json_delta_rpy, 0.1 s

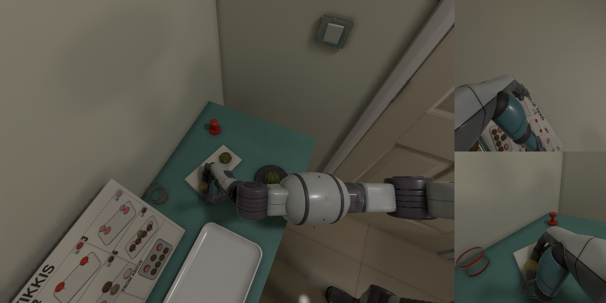R 821 -107 10, 53 30 -80, 50 -87 0, 14, tips 24 33 133, 26 80 135, 8 54 90. L 641 442 251, 60 -79 11, -78 -61 -14, 119, tips 21 13 152, 30 -130 154, 6 -130 154. Base. Camera 578 119 767, 26 -44 -86, -89 -45 -4

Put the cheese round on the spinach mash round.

{"right": {"position": {"x": 0.0, "y": 0.0, "z": 8.1}, "grip": 0.00, "middle": {"middle_x": 0.0, "middle_y": -0.5, "middle_z": -1.8}}}
